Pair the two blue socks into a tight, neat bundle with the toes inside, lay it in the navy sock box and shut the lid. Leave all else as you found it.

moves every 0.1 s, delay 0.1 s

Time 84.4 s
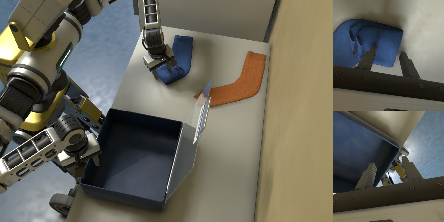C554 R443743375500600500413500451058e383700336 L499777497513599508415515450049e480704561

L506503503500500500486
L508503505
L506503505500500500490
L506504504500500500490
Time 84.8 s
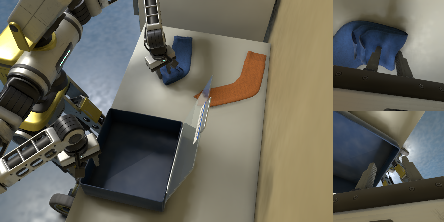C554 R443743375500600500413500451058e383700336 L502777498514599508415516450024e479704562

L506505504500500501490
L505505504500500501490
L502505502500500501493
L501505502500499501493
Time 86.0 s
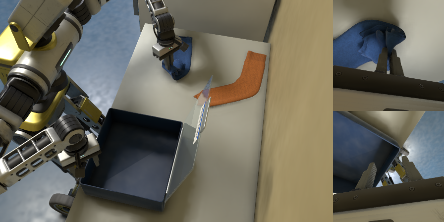C554 R443743375500600500413500451058e383700336 L506770503508599488426498433007e469706573

L510488512484480509500
L510492512485479511500
L510496512486480511500
L509500512486481512500
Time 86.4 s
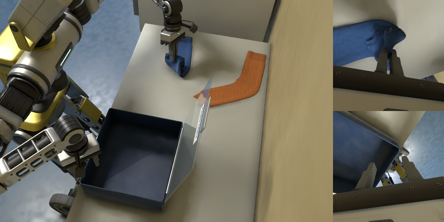C554 R443743375500600500413500451058e383700336 L511764509502593463455468416007e459708580

L508504511486483512500
L508508510486485512500
L507511509486488512500
L506512507487491510513
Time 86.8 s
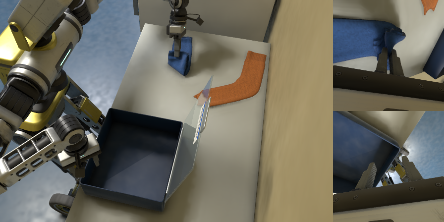C554 R443743375500600500413500451058e383700336 L515766513497583444484444419007e456711582

L503507504492495506500
L501500503498499502510
L500493505
L500490508500500500504
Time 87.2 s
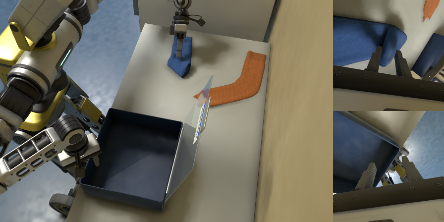C554 R443743375500600500413500451058e383700336 L516768515495576436494435424030e456712582

L501488509
L501487511501500500510
L502487519506500499500
L504488528512500499508
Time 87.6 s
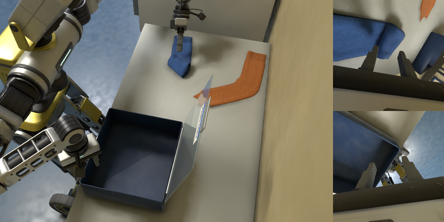C554 R443743375500600500413500451058e383700336 L516763521495578437494437423044e453711584

L505495535520500498500
L505504540526500498508
L505507541528500498500
Re499500500 L506507540527500497504e504494498
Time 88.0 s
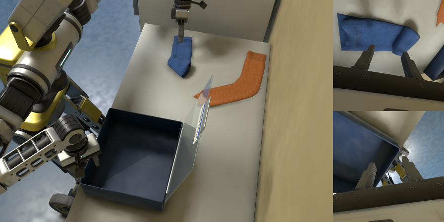C554 R443743375500600500413500451058e383700336 L518762537497593465493465407060e453710583

L504506531521500498500
L503503521515501499500
L501503511508501500500
hold
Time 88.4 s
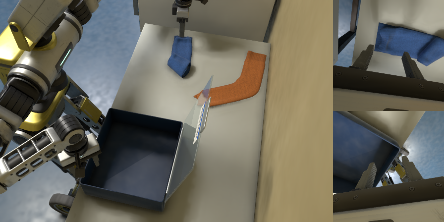C554 R443743375500600500413500451058e383700336 L520763549499600492491492401064e455708583

hold
L500500500
L500502500
L501511499
L502522498
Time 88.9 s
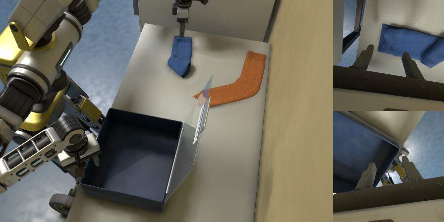C554 R443743375500600500413500451058e383700336 L520764549499600493491493401064e455708583

L503527498500501500500
L502527498
L501521499
L500512499500500499494
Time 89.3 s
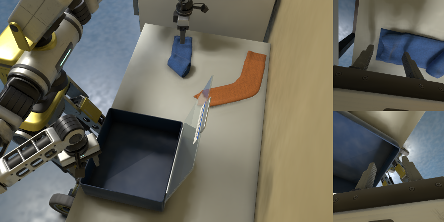C554 R443743375500600500413500451058e383700336 L521776548499600493491493401064e457710582

L500505497
L499503493500501500486
L499503490
L499502490500500500485
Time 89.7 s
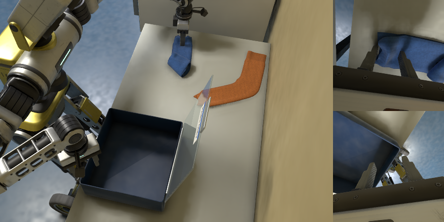C554 R443743375500600500413500451058e383700336 L521778547500600493490493401045e457710581

L499503491
L499503493500500501490
L498503492500500501490
L498504494500500500490
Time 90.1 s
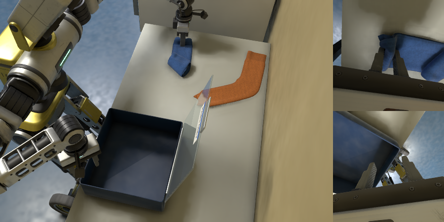C554 R443743374500600500413500451058e383700336 L521778543499600493490493401020e458710581

L499504496500500500490
L499504498500500501495
L499504499500500501495
hold
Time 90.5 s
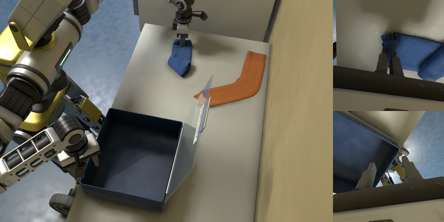C554 R443743375500600500413500451058e383700336 L520778541500600493490493401007e459710580

hold
L498492493507500500500
L498480486513500499500
L499473480515500498500e519487486
L497473477515500498500e522483482
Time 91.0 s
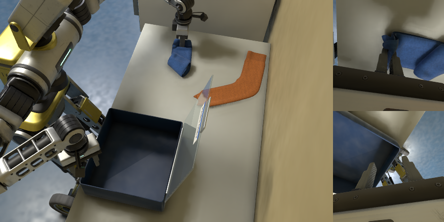C554 R443743375500600500413500451058e383700336 L520772537501600505490505401007e464707577

L497476474515500498500e525485478
L497480472515500499500e528486472
L497485470515500499500
L496489470515500499500
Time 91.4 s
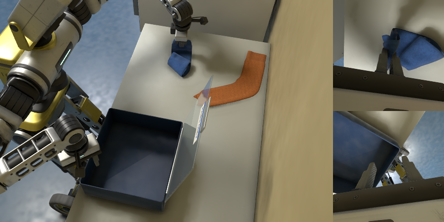C554 R443743375500600500413500451058e383700336 L519763527503597525491525404007e472702569

L496494470515500499500
L497499471515500499500
L497505473515500498500e522494456
L497510476514500498500e518492455
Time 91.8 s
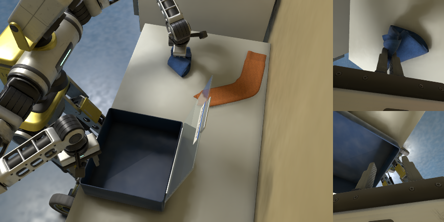C554 R443743375500600500413500451058e383700336 L517760512505587549491549413007e487697547

L498513480514500498500e515497456
L499514484514500499510
L499510489509500499500
L499504493503500500509
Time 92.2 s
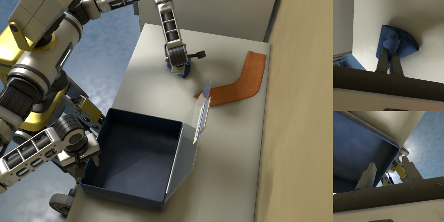C554 R443743374500600500413500451058e383700336 L516766504506575566493567426017e493698530

L499502491e501496489
L498502484e501492482
L498502478e501495480
L497502477499500500503
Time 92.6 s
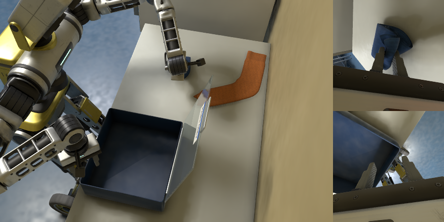C554 R443743375500600500413500451058e383700336 L516767498506574567493567426018e493696523

L498499482499501500500
L499494488498502501520
L499486493492507507500
L500479498487514513519
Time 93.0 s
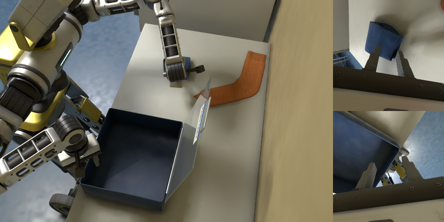C554 R443743374500600500413500451058e383700336 L515765491506576564489565425041e493695521

L501480506484523517500
L501486513483530519514
L502494518484535519500
L503499521485538518515
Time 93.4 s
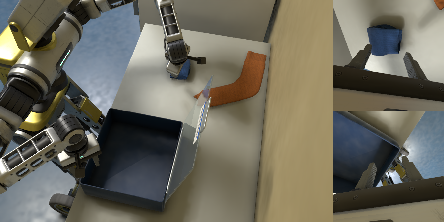C554 R443743375500600500413500451058e383700336 L515758493505589545452541422075e490692535

L503500521485540515500
L502501521485540513514
L502501521486541510500
L502501521486540507507e477509535
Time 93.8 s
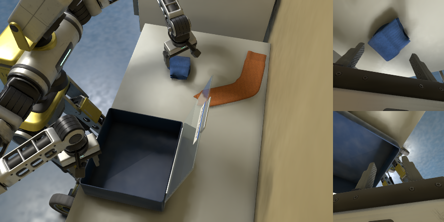C554 R443743375500600500413500451058e383700336 L516758503502598520409510459104e482696555

L501501517488532504500
L501500511492523502500
L501500505496512501500
hold
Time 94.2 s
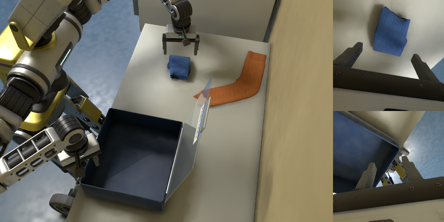C554 R443743375500600500413500451058e383700336 L517758510501600501400500509110e473700568

hold
hold
L499510499
L499521497
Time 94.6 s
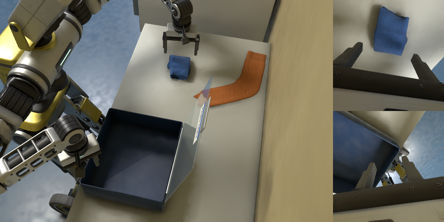C554 R443743375500600500413500451058e383700336 L517758510501600500400501509110e473700568

L499528495
L498531495
L498529496
L499522497
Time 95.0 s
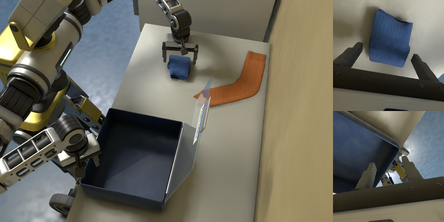C554 R443743375500600500413500451058e383700336 L516772508500600500400500509110e476705566

L500514499
L500509500500500500462
L500506500
L500503500500500500460
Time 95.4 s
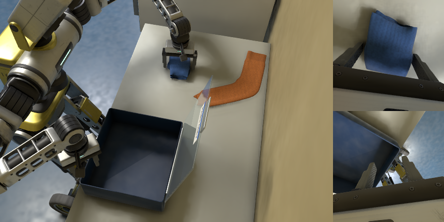C554 R443743375500600500413500451058e383700336 L516777508500600500400500509077e476706566

L500502500500500500490
L500502500500500500490
L500501500500500500490
L500500500500500501490
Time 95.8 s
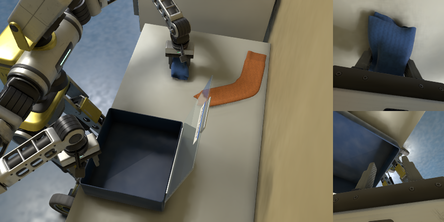C554 R443743375500600500413500451058e383700336 L516778508501600500400501509058e476707566

L499500501500500501490
L500500500500501500490
L500500500500500500490
L500501500500500500490
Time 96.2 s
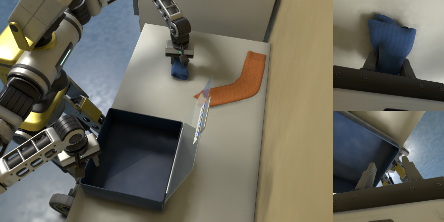C554 R443743375500600500413500451058e383700336 L516777508500600500401500510039e476707566

L500500500500500500490
L500493500500500500490
L500484500500500500490e499492500
L499476494500500500490e501488497
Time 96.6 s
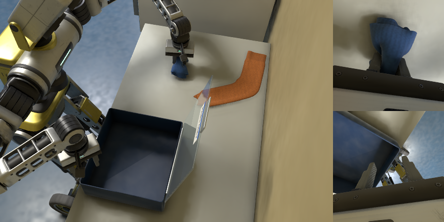C554 R443743375500600500413500451058e383700336 L516774508500600500400500510025e476705566

L497470484500499500490
L494473467500497500500
L491480450500496500490
L490484441500495500500
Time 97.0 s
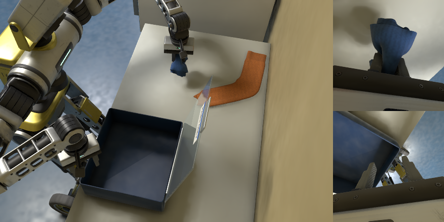C554 R443743375500600500413500451058e383700336 L514763494500600500400500506022e482700558

L489484439500495500500e523486452
L489484439500495500500e519485450
L489484439499495500500e515488449
L489485439499495500500e511490447
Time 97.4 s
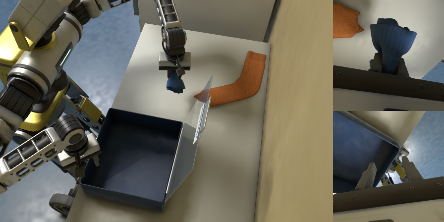C554 R443743375500600500413500451058e383700336 L510757470500600501400500500022e489695541

L489485439499495500500e506490446
L489485440500495499500
L489485441500495499500
L491487449499495500500
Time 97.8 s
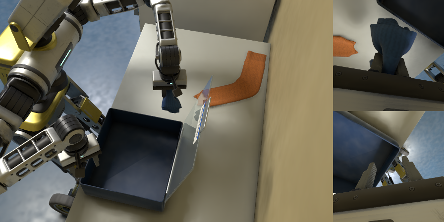C554 R443743375500600500413500451058e383700336 L505750443500600501400500492022e492691517

L494491463499496500500
L497495480
L499498493
hold
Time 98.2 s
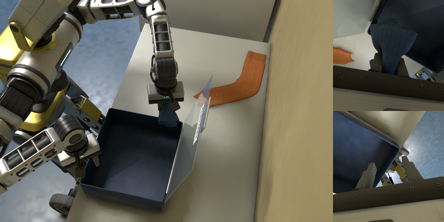C554 R443743375500600500413500451058e383700336 L503746429499600500401499488022e490690500

hold
hold
L500500500500499499500
B498500498
B493500487
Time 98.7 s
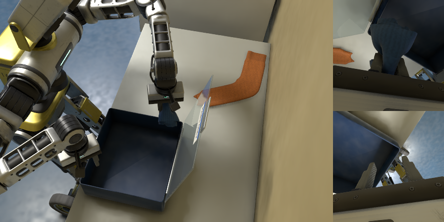C554 R443743375500600500413500451058e383700336 L503747429500600500401500488022e490690500

B483500471
B474501455
R497500500 B467502444
R498500500 L499499499 B464502438
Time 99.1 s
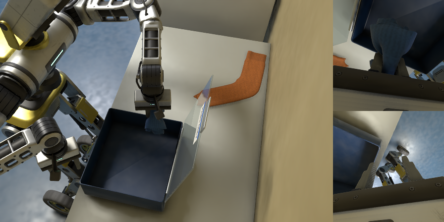C554 R421743372500600500407500462058e357700342 L487747419500600500400500501022e484690491

B464502438
B468502443
B474501455
L501501501500501500500 B483501471
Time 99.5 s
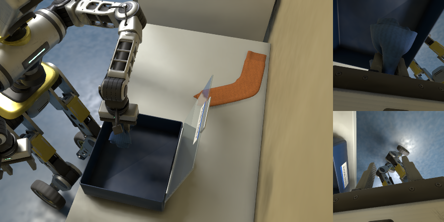C554 R391743374500600500402500479058e322700355 L464746408500600500401500517021e473690480

R502500500 B494500488
R503500500 L503501501
hold
hold
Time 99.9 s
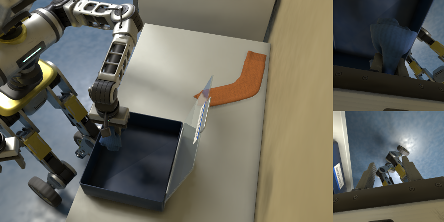C554 R388743374500600500402500481058e319700357 L462747407500600500402500520021e472690479

hold
hold
hold
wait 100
L506505496
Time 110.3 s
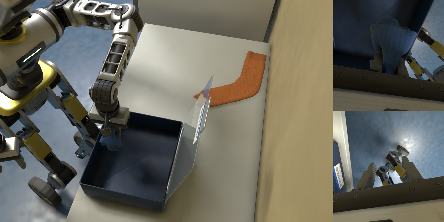C554 R388743375500600500402500481058e319700357 L461747407500600500402500520021e472690479

L513512491500501500500
L520520486500502500500
L524526483
L520530485
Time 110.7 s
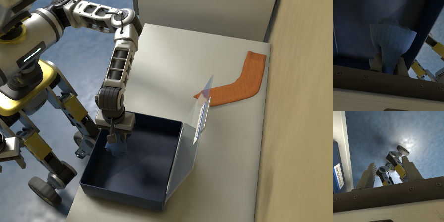C554 R388743375500600500402500481058e319700357 L468753403500600500402500521021e470696474

L514532490500501500500
L507534495
L502534499
L500528500
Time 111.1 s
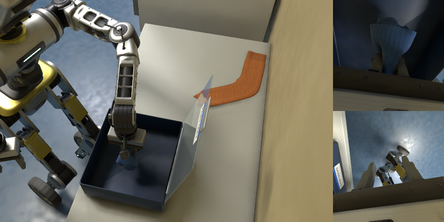C554 R388743374500600500402500481058e319700357 L473768399500600501402499522021e469705470

L499521500
L500514500
L500508500500500500521
L500504500
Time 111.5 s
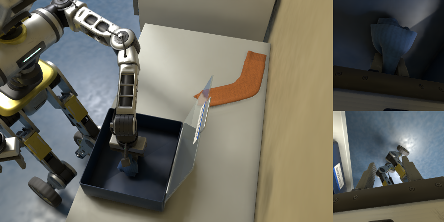C554 R388743375500600500402500481058e319700357 L473776399500600500402500522021e469708470

L501503500500500500536
L501501500
L500499500500500500531
L500498500
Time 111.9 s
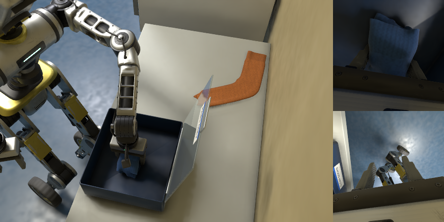C554 R388743375500600500402500481058e319700357 L473777399500600500402500521086e469709470

L500497500
hold
hold
hold
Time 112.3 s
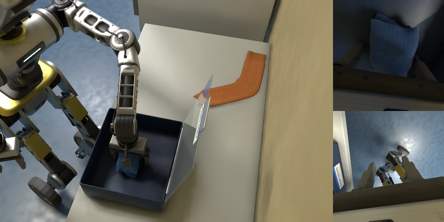C554 R388743375500600500402500481058e319700357 L473776399500600500402500521102e469708470

L500492500
L500483500500500500504
L500471500
L500460500500501500496
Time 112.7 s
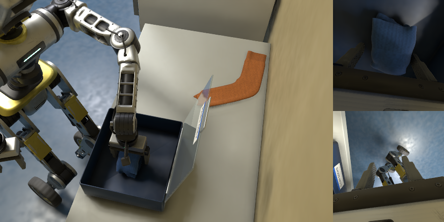C554 R388743375500600500402500481058e319700357 L473771399500600500402500521106e469704471

L500448500
L502442500499500499494
L511441498496501495500
L523442496494502490493
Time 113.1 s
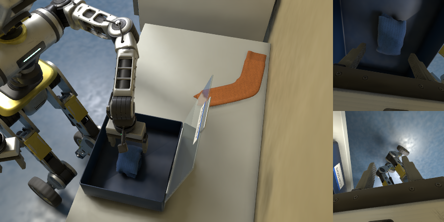C554 R388743374500600500402500481058e319700357 L474747399502600498403502522096e468692472

L533445494491502486500
L539447492488503483493
L544448492487503482500
L544448492487503482494
